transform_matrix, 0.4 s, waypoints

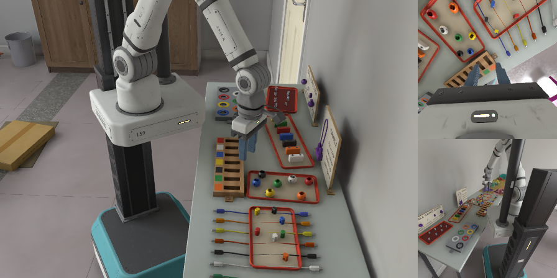R 497 155 173, -1 -1 -100, 45 -89 1, 37. Base. Camera 1274 -382 846, -73 39 -56, 47 88 0
matrix: 0.893 0.450 -0.006 0.497 0.450 -0.893 -0.013 0.155 -0.011 0.009 -1.000 0.173; gripper: 0.037
base: 0.000 0.000 0.000

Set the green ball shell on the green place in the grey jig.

matrix: 0.839 0.544 -0.007 0.502 0.544 -0.839 -0.005 0.273 -0.008 0.000 -1.000 0.155
